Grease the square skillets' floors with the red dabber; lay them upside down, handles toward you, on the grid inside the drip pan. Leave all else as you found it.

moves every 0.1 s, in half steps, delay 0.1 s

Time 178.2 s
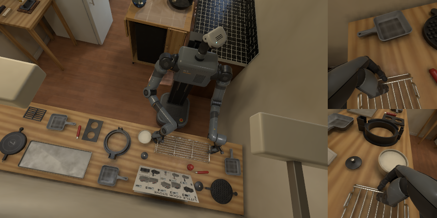C568 R522826306521588457414538535000t517535624i524556625m506544575r487540567e502784401 L634827287448580469417444494000t517467624i524444625m506456575r487460567e646793389

Rt500499500i499495500 Lt500498499i500502499
Rt500504499i500498499m500500499r500500499 L500500500t501495498i500505498m500500499r500500498
R503496500t501509498i500495497m500500497r500500498e494496497 L493496502t501491497i499507496m500500497r500500497e506500500
R507490498t501513496i499492495r500500497 L489490503r500500497e511498500
R506478500t501512496i499492496m500500497r500500497 L490480502t501495498i500504498m500500497r500500497e517494497
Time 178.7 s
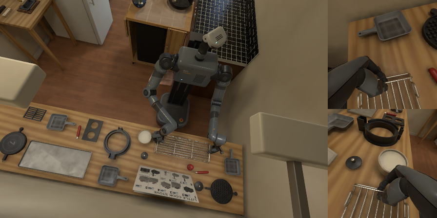C568 R523825306521588457414538535000t517539623i524551624m506544573r487540566e501784401 L633827287448580469417444494000t516463623i524449624m506456573r487460565e647793388

R506466500t501505499i500494498m500500497r500500497 L494468500t501495499i499507498m500500497r500500497e513494493
R504452499t501504499i499491497m500500497r500500497 L499452501t501494498i499509497m500500497r500500497e506494489
R503442500t501505498i499489495m500500497r500500497 L497442503t501493498i499511496m500500497r500500497e501494487
R503436500t501507497i499488494m500500497r500500497 L497436500t502492497i499512495m500500497r500500497
R503436503i499489495m500500497r500500497 L497436503t502491497i499513494m500500497
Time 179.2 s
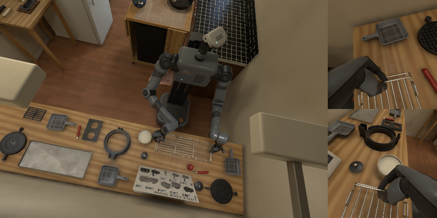C568 R523814306521588457414537535000t516541622i524551624m506544569r487540561e501782399 L633816287449580469417444494000t516460623i524447625m506456568r487460560e649791386

R499436510m500500497 L492438511i499514494m500500497r500499498
R492438523t502507498m500500497r500501498e458474498 L483440526m500500497r500499498
R478452548m500500497e413456515 L471454547m500499498
R464470571m500501498r500501499e400456540 L457470567m500499498r500499499e502516533
R459480583e413464558 L450478577499502501500e567500532
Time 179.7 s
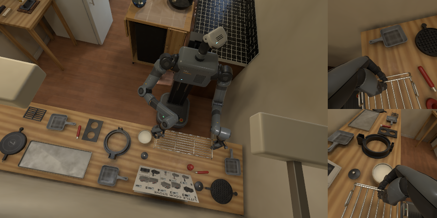C568 R519800313520588456414537535000t516541622i524551624m506544564r487541558e491776398 L629802294449580469417444493000t516460622i524447625m506456564r487459557e648791385

R462484583i499488495r500501499e430472566 L452484578e609478523
R468492575501500499500e450484566 L460498573503504503500e585478519
R477500561e467494560 L467506560e543492519
R485504536500500500500 L478504534e517498514
Ri499488495r500501500 L487500510
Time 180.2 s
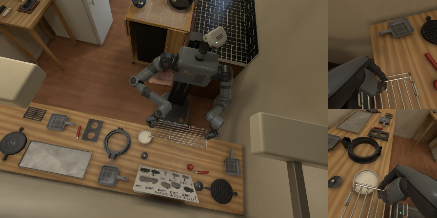C568 R509798333520588456415538536000t516542622i524552624m506545563r487542557e474770415 L619800313449580469417445494000t516459622i524446625m506455563r487458557e666788392

L494500500
hold
Rt502506498i499488494
B500500496
B500500490
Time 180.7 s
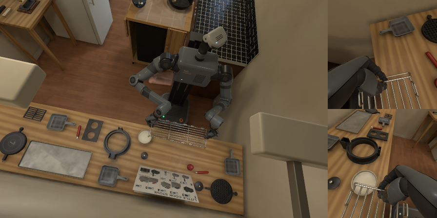C568 R509798333520588456414537536000t517541622i524551624m506545563r486543557e473770417 L618800313449580470417445494000t516459622i524446625m506455563r487458557e667788392

B500500481
B500500473
R503498500 L494498500 B500500466
R501498501 B500500461
Rt501508497i499489495 L494498500 B500500455
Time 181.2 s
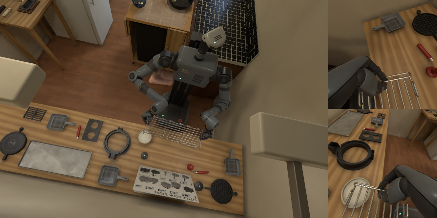C568 R499798340516588455418537544000t517541622i524552624m506545563r486543557e472770425 L606800311446580474417445502000t516459622i524446625m506455563r487458557e662788386

B500500449
B500500443
L494498500 B500500438
R503498500499500499500 B500500433
B500500429
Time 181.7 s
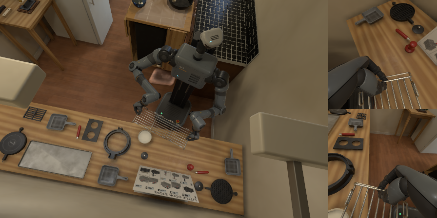C568 R479798361506588452429537560000t516542622i524552624m506545563r486543557e470770449 L577800310442580486419445519000t516459622i524446625m506455563r487458557e649788372

B500500425
R503498500 L496498501 B500500422
B500500419
B500500417
B500500416
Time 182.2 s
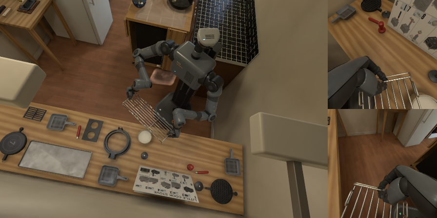C568 R459798396492588453450537578000t516542622i524552624m506545563r486543557e476770482 L538800318440580504428445542000t516459622i524446625m506455563r487458557e626788357

B500500416
R504498499 B500500416
B500500417
B500500418
B500500420
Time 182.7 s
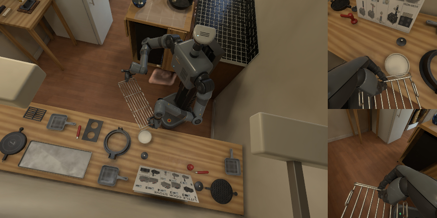C568 R450798438477588457477537590000t516542622i524552624m506545563r486543557e493770514 L501800339445580522445445562000t516459622i524446625m506455563r487458557e596788349

B500500422
Rt503508497 B500500426
B500500431
B500500436
B500500441
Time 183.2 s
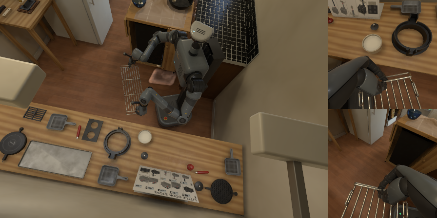C568 R454798477466588465503538593000t517542622i524552624m506545563r486543557e517770538 L475800367453580537464445575000t516459622i524446625m506455563r487458557e569788350

B500500445
B500500451
R501500493 L500498500 B500500458
B500500465
R500498494 B500500472
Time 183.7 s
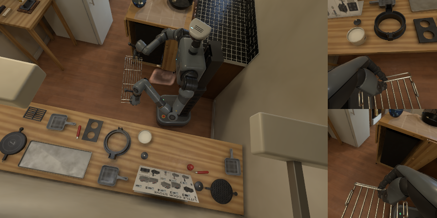C568 R462799501461588472520538591000t517542622i524552624m506545563r486543557e537770550 L463800390461580545479445581000t516459622i524446625m506455563r487458557e550788356

B500500478
R500498494 B500500485
L500498500 B500500493
R500498494 B502500499
B506500501
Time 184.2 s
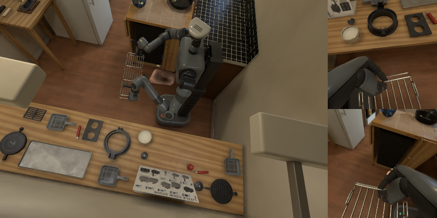C568 R466799508459588475526538589000t517542622i524552624m506545563r486543557e545770553 L460800397464580547484445582000t516459622i524446625m506455563r487458557e544788359

B513500501
B519500501
B526500500
B532500500
B538500500
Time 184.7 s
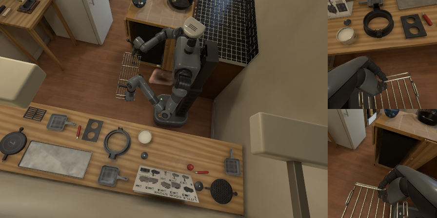C568 R456798508459588475525537589000t517542622i524552624m506545563r486543557e537770553 L450800397463580547484445582000t516459622i524446625m506455563r487458557e536788359

B543500500
B548500500
B553500500
B557500500
B561500500
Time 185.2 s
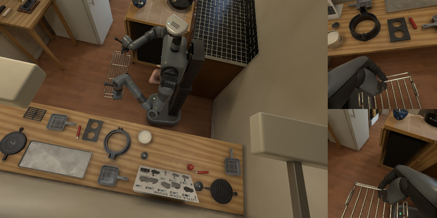C568 R430798510459588475525537589000t517542622i524552624m506545563r486543557e512770555 L424800399463580547484445582000t516459622i524446625m506455563r487458557e512788360

L497500503 B564500500
B567500500
B569500500
B571500500
B571500500
